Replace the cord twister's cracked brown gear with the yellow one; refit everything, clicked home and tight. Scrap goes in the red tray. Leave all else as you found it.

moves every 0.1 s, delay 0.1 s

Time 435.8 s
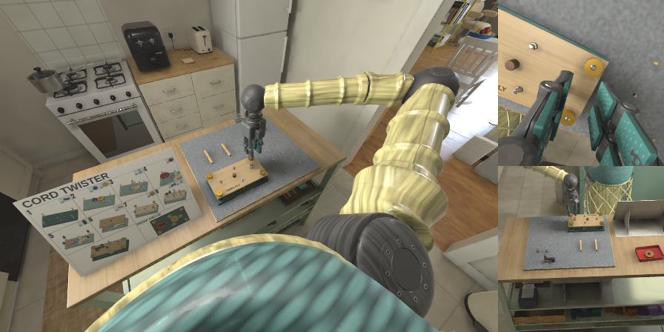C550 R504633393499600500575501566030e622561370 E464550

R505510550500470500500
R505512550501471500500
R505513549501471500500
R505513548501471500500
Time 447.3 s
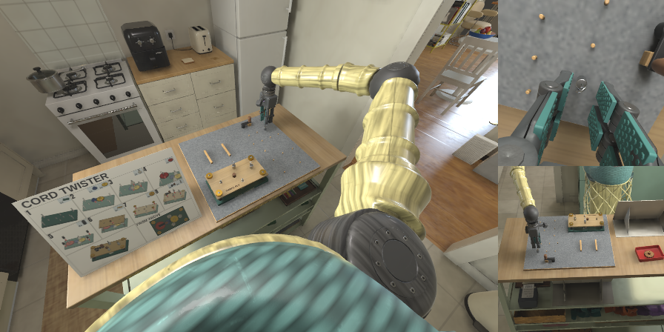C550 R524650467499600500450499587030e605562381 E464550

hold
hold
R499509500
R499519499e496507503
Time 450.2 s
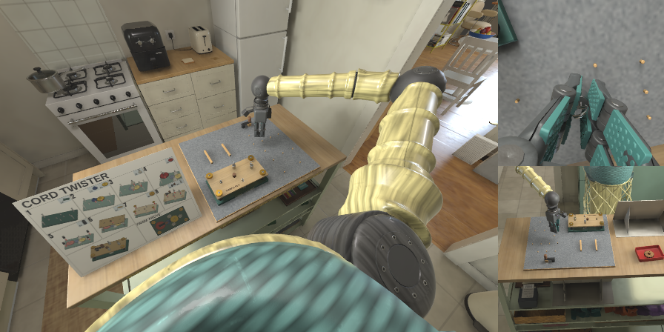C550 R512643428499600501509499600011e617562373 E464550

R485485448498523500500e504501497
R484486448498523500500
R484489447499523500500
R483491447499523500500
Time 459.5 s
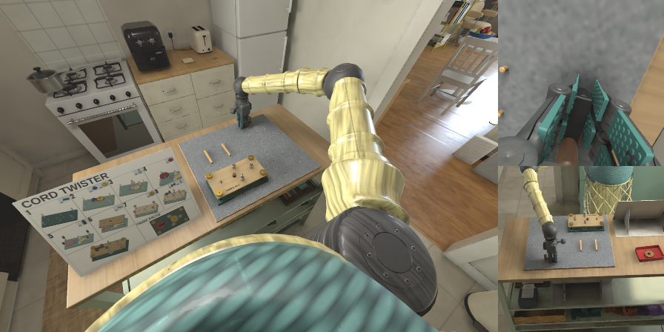C550 R491664473499600500451499587018e575567395 E464550

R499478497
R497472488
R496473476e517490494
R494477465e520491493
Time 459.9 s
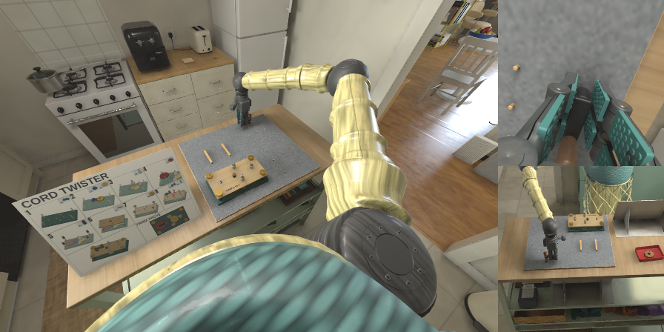C550 R491656471499600501451499587019e578564393 E464550

R492482456e521491492
R490485451e520492492
R490487449
R490486449
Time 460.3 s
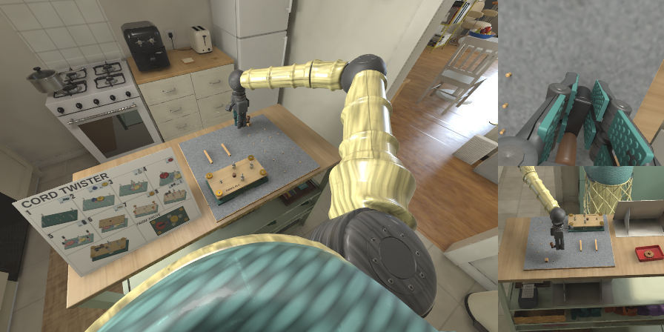C550 R488648453499600501451498587018e587560390 E464550

R490487449
R490487449e511496495
R490487449e508497496
R490487448e508496496
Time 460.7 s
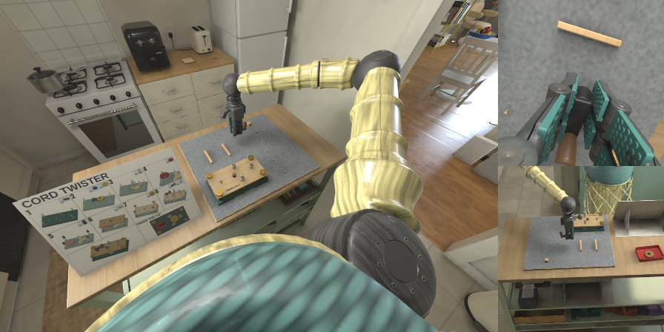C550 R483642431499600501451498587018e593557387 E464550

R490487448
R490488449
R489490449
R489492448e496496501
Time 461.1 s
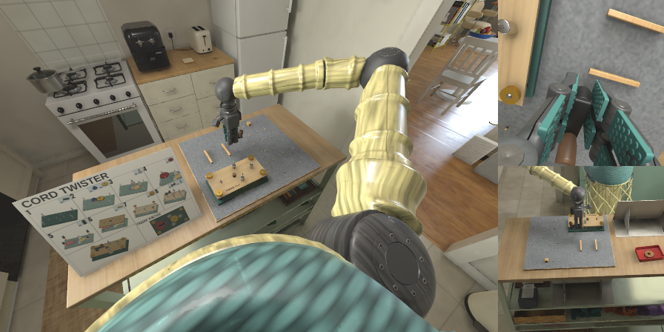C550 R479637409499600501451499587018e595554386 E464550

R489495447e495497502
R489498447e490497504
R489500447
R490506449
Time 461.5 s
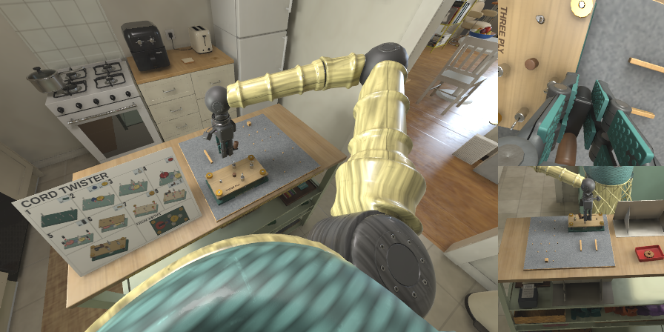C550 R474634386499600501451499587018e592552387 E464550

R491512452
R493517463e483504507
R495517477e488508506
R497511489e492504503
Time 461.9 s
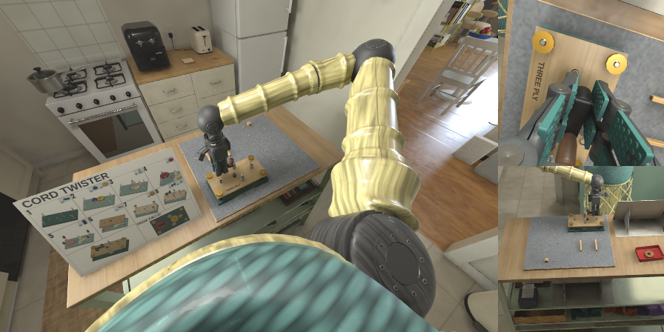C549 R470639367500600501451499587018e585551390 E464550

R499504496e498501501
hold
hold
R500505500
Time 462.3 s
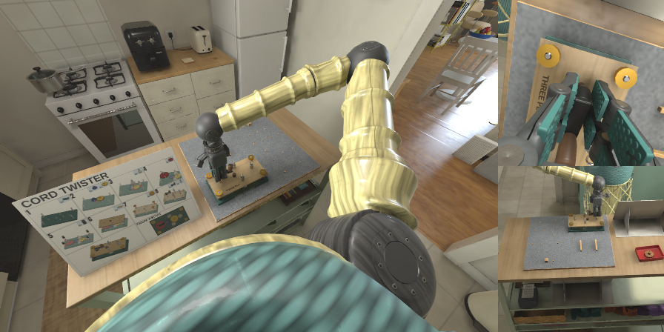C550 R469642364499600500451500587018e583552391 E464550

R500511500
R499512500
R499510500
R500509500
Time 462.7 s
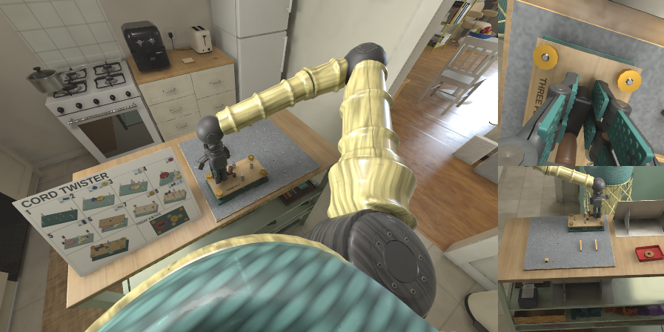C550 R469645364499600500451500587018e582553391 E464550

R500508499
hold
R501507500
hold
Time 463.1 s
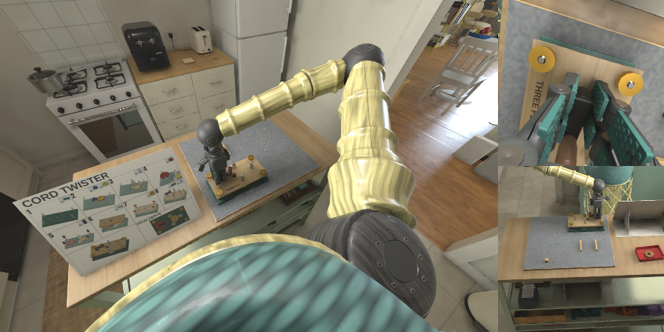C549 R469647364499600500451499587018e581554392 E464550

hold
R501502500
R501499500
R501498500
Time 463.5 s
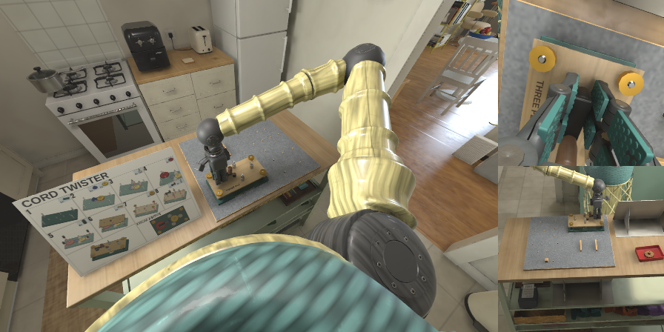C550 R469647364499600500451500587018e582554391 E464550

R501498499
R501502499
R500506500e500506501
hold
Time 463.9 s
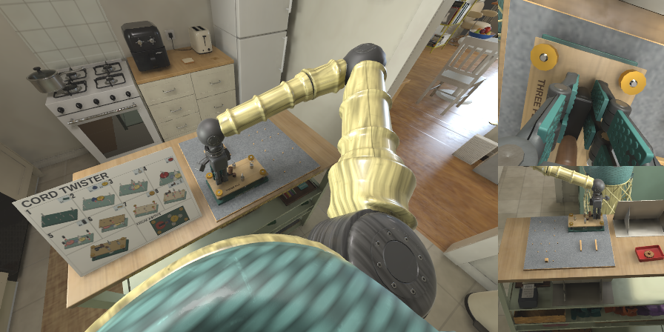C549 R470647364499600500451500587018e582554391 E464550

hold
R500500499
hold
hold
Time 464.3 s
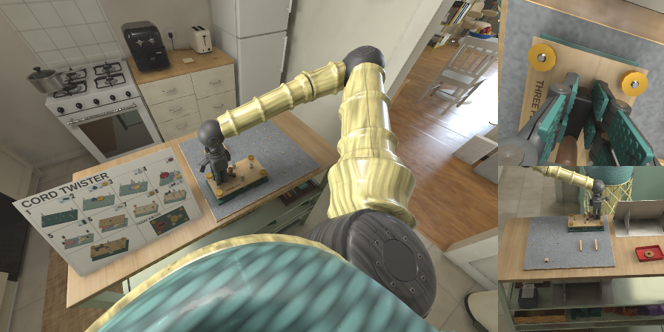C550 R470648364499600500451500587017e582555391 E464550

hold
R499501500
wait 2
R500504499
R500507499
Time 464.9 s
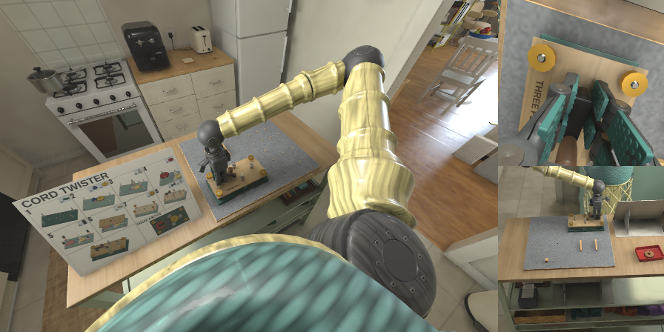C550 R470649364500600500451500587017e582555392 E464550

R500508500
R500509500
R500512500
R500514500
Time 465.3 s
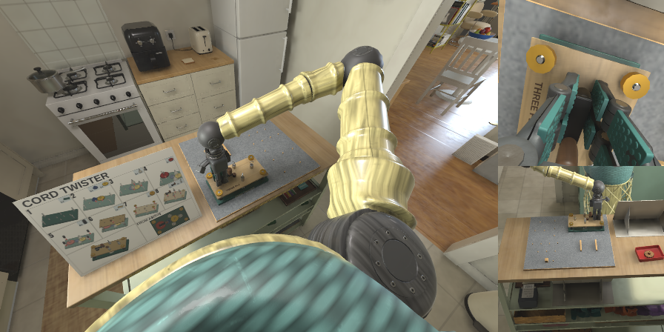C549 R470650364499600500451499587017e581555392 E464550

R500514500
hold
hold
R500510500
R500505500
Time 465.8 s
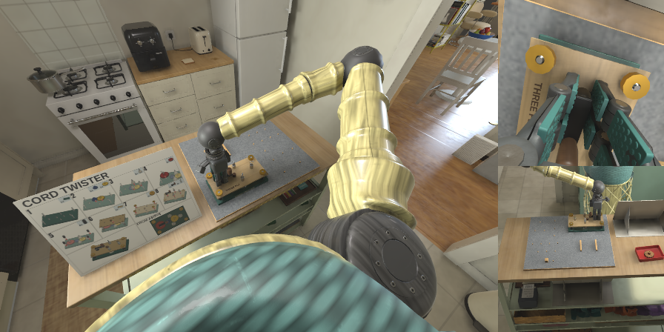C549 R469650364499600500451499587017e581555392 E464550

R500501500
R500497500
R500496500
hold
